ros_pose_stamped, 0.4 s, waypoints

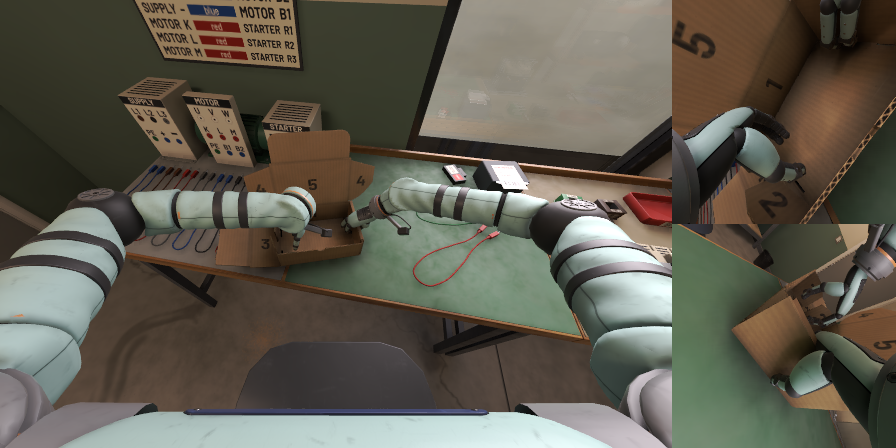R 489 -53 868, 23 11 -97, -17 98 7, 3, tips 12 32 103, 17 48 104, 3 48 103. L 436 111 898, -24 19 -95, -97 -5 23, 40, tips 13 -13 104, 17 -66 105, 3 -66 105. Base. Head 0 50. Camera 98 -1 1431, 59 0 -80, 0 -100 0
right_pose: {position: {x: 0.4895, y: -0.0527, z: 0.8683}, orientation: {x: -0.082, y: 0.989, z: 0.045, w: 0.118}}
right_gripper: {position: 0.0032}
right_thumb: {thumb_x: 0.0121, thumb_y: 0.0321, thumb_z: 0.1030}
right_index: {index_x: 0.0171, index_y: 0.0475, index_z: 0.1037}
right_middle: {middle_x: 0.0027, middle_y: 0.0483, middle_z: 0.1034}
left_pose: {position: {x: 0.4358, y: 0.1108, z: 0.8979}, orientation: {x: 0.709, y: -0.688, z: -0.154, w: 0.015}}
left_gripper: {position: 0.0399}
left_thumb: {thumb_x: 0.0127, thumb_y: -0.0134, thumb_z: 0.1042}
left_index: {index_x: 0.0173, index_y: -0.0658, index_z: 0.1050}
left_middle: {middle_x: 0.0034, middle_y: -0.0660, middle_z: 0.1049}
base: {forward: 0.0000, left: 0.0000, turn_left: 0.000}
head: {pan: 0.001, tilt: 0.874}

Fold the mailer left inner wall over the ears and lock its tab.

right_pose: {position: {x: 0.4893, y: -0.0529, z: 0.8520}, orientation: {x: -0.083, y: 0.988, z: 0.046, w: 0.120}}
right_gripper: {position: 0.0000}
right_thumb: {thumb_x: 0.0176, thumb_y: 0.0624, thumb_z: 0.0852}
right_index: {index_x: 0.0164, index_y: 0.0298, index_z: 0.0950}
right_middle: {middle_x: 0.0036, middle_y: 0.0396, middle_z: 0.0994}
left_pose: {position: {x: 0.4367, y: 0.1109, z: 0.8973}, orientation: {x: 0.709, y: -0.688, z: -0.154, w: 0.015}}
left_gripper: {position: 0.0403}
left_thumb: {thumb_x: 0.0130, thumb_y: -0.0127, thumb_z: 0.1041}
left_index: {index_x: 0.0173, index_y: -0.0659, index_z: 0.1049}
left_middle: {middle_x: 0.0034, middle_y: -0.0661, middle_z: 0.1048}
